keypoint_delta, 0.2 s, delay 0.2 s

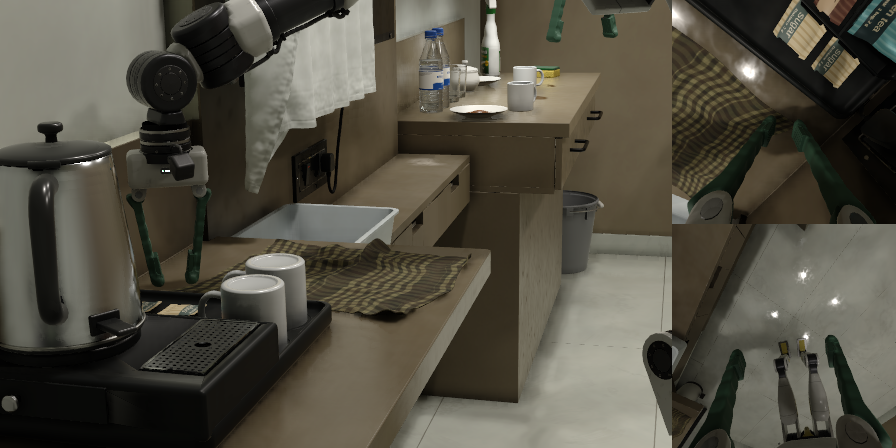R 469 172 2180, 0 100 0, 88 0 47, 124. L -222 401 1399, 0 100 0, -98 0 -18, 27. Camera 1182, -1 24 97, 100 3 0

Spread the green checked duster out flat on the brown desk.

R500500500 L501512498500500502501499497
